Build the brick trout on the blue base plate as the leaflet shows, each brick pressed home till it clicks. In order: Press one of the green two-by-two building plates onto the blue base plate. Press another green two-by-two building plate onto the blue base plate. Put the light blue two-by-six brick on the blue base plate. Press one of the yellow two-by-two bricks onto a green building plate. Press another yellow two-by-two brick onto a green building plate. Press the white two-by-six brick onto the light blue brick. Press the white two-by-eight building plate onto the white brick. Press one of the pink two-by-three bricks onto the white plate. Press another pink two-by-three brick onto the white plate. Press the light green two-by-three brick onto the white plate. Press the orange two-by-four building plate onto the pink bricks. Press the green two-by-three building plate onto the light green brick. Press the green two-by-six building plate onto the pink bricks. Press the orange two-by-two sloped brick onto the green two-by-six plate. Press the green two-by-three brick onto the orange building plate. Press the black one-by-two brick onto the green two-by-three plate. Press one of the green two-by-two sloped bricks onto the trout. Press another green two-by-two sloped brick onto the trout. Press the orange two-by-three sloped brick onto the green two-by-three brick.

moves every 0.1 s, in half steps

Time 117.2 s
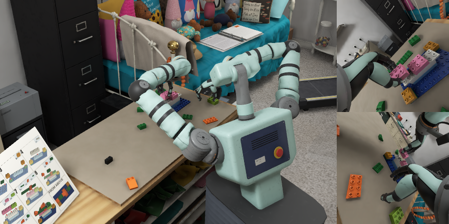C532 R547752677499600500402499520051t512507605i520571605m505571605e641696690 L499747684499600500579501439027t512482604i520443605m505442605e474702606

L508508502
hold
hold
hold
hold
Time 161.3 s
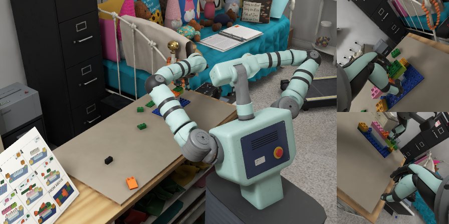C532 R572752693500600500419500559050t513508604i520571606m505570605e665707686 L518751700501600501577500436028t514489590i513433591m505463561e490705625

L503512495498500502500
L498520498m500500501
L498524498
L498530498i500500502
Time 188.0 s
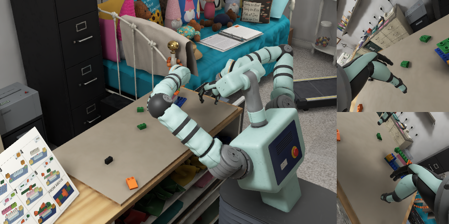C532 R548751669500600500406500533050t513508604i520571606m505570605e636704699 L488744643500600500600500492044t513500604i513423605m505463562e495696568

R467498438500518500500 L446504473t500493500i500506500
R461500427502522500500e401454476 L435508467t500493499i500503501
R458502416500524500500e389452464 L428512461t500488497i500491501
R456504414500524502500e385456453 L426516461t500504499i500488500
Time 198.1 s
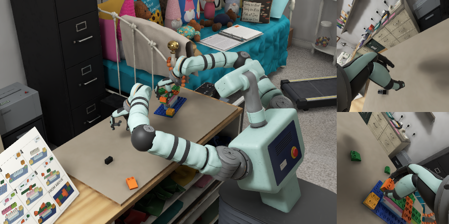C532 R496749676499600499408500539029t512518604i520560605m504560605e588711695 L450752618500600500600500492031t513491604i513431605m505463563e481711541

Rt500500499i500503500m500503500
R504496499t500499500i500503500m500503500
R502486498t500491500i500508500m500508500
R502476498t500489500i500509500m501510500
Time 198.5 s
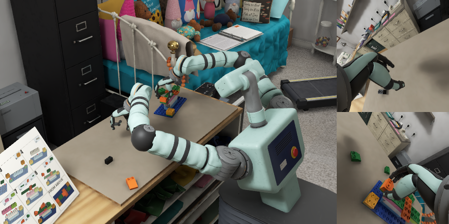C532 R496748676499600499408500539035t512516604i520564605m504564605e588710695 L451752618500600500600500492031t513491604i513431605m505463563e481710540

R502466498i500506500m501507500
R502460500t500496500
R502466498
R502476498
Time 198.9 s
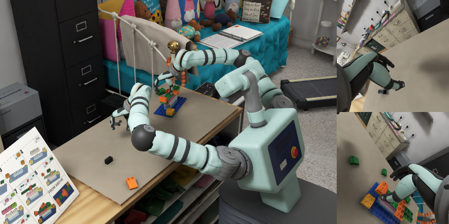C532 R496740676499600499408500539050t512508604i520570605m505571605e588708693 L451752618500600500600500492031t513491604i513431605m505463563e481710540

R502486498
hold
hold
B501499500
B506493500
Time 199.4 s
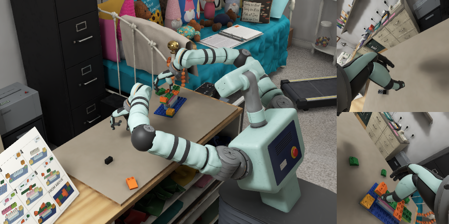C532 R496740676499600499408500539050t512508604i520570605m505571605e588707693 L451752618500600500600500492031t513491604i513431605m505463563e481710541

B515483501
B524472501
B531463501
B535460501
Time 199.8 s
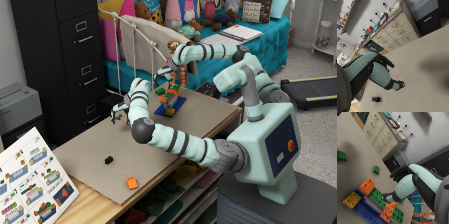C532 R495740690500600499408500539050t512508604i520570605m505571605e587708708 L450752633500600500600500492031t513491604i513431605m505463563e481710556

R504496501 B534461501
B528467500
B519477500
B509489500
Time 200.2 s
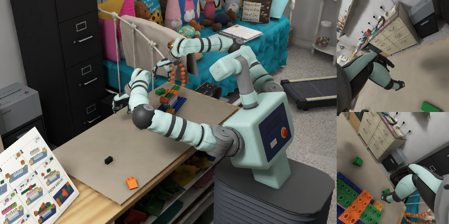C532 R494740711499600498408500538050t512508604i520570605m505571605e586707727 L449752653500600500600500492031t513491604i513431605m505463563e480710573

hold
hold
hold
hold
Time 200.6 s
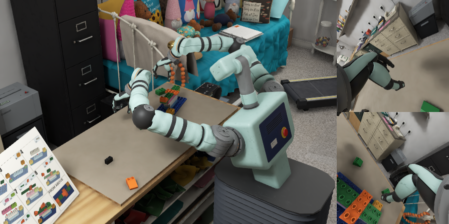C532 R495739709499600499408500538050t512508604i520570605m505571605e586707728 L449751651500600500600500492031t513491604i513431605m505463563e480710575

hold
hold
hold
hold
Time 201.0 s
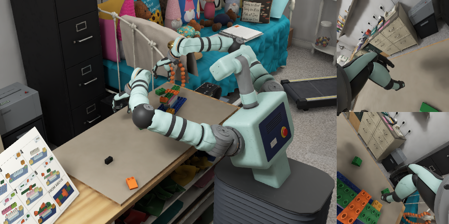C532 R494740710499600499408500538050t512508604i520570605m505571605e586707728 L449752652500600500600500492031t513491604i513431605m505463563e480710575

hold
R501504506500506500500 L500496488500494500500
R501510515500512500500 L500496471500490500500
R500516520500518500500 L497494455500484500500
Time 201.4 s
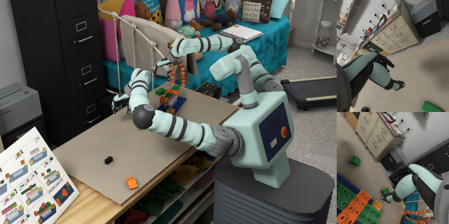C532 R494741712499600499409500543050t512508604i520570605m505571605e586707728 L448752649500600500600500496031t513491604i513431605m505463563e480710572

R499524524502522500500 L495494442500478500500
R498534532502528500500 L492496427500472500500
R498540538500534500500 L492498419498468500500
R498544540500536500500 L490502415498468500500
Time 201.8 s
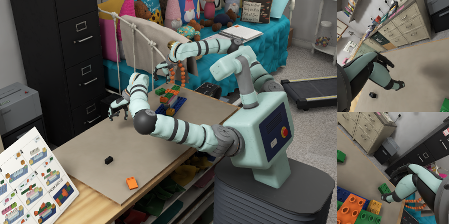C532 R494747718499600499418500558050t512508604i520570605m505571605e585709728 L447751636500600501599500513031t513491604i513431605m505463563e482709563

R496546540500534500500 L491502413498468500500
R497540534502530500500 L491504413498466500500
R501532527502524500500 L490508415498466500500
R500522520502518500500 L490510415498468500500
